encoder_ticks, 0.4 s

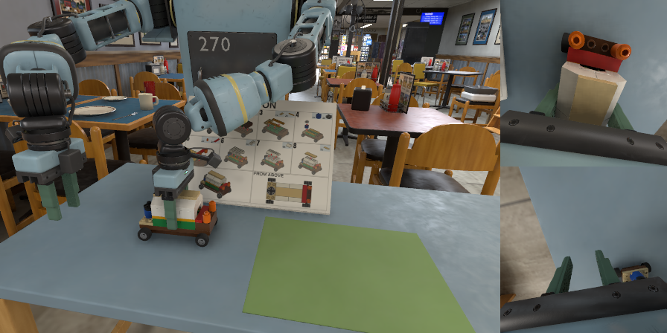R joints 84 29 -85 61 -104 76 -54, 583 -250 113, 1 -1 -100, -100 5 -1, 40. L joints 80 -8 -99 51 -107 70 -29, 478 -67 45, 1 0 -100, 100 -5 1, 63. Torso joints 486. Base. Camera 1044 137 401, -92 -7 -37, -9 100 2
3005,2376,1076,2743,863,2916,1433,40,2956,1957,919,2624,828,2847,1717,63,486,0,0,2048

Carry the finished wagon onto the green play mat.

3005,2375,1076,2743,863,2916,1433,40,2975,1990,923,2680,830,2862,1736,51,486,0,0,2048
